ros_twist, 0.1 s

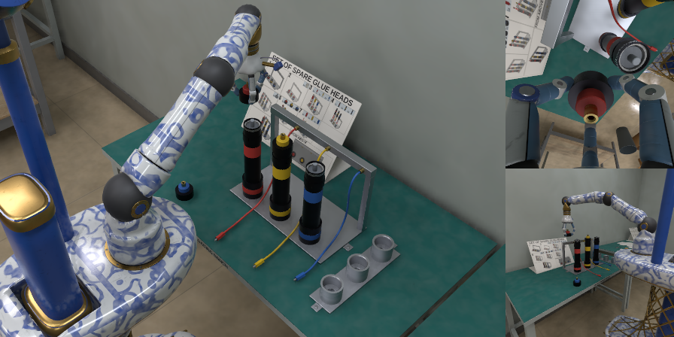R 614 206 1069, 0 -1 -100, -100 2 0, 52, tips 0 -32 146, 30 18 146, -30 19 146. Base. Camera -366 -910 2132, 49 55 -68, 74 -67 0

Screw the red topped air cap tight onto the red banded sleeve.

twist: {linear: {x: 0.000, y: 0.000, z: 0.000}, angular: {x: 0.00, y: 0.00, z: 0.00}}
gripper: {position: 0.037}
thumb: {thumb_x: 0.000, thumb_y: 0.000, thumb_z: 0.000}
index: {index_x: 0.000, index_y: 0.000, index_z: 0.000}
middle: {middle_x: 0.000, middle_y: 0.000, middle_z: 0.000}
cmd_vel: {linear: {x: -0.095, y: -0.108}, angular: {z: 0.00}}
